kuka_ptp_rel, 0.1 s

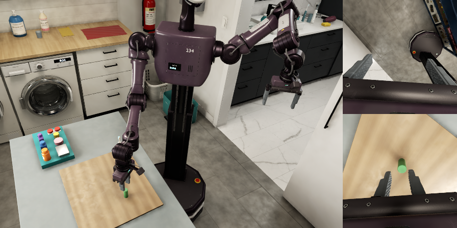R joints 28 -4 -9 65 19 -93 94, 585 -167 86, -1 0 -100, 97 -24 -1, 34. L joints 23 135 -17 120 -77 41 109, 309 452 451, 0 0 -100, 0 -100 0, 110. Torso joints 913. Base. Camera 1331 112 1085, -79 -10 -60, -16 99 5

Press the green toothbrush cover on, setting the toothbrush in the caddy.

R: PTP_REL {A1 0.19, A2 -0.09, A3 0.07, A4 -0.42, A5 -0.03, A6 0.24, A7 0.01}
